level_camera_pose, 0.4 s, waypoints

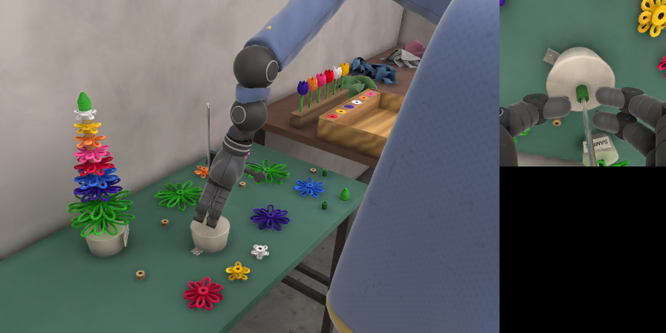R -77 598 830, -32 94 -6, -17 -12 -98, 25, tips 0 -25 159, 15 23 160, -15 22 160. Camera 674, 1 49 87, 100 -3 0
R481650458468594494483488402025t500500500i500500500m500500500

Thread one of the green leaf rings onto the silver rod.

R492646459468594494483488402023t500501500i500499500m500499500
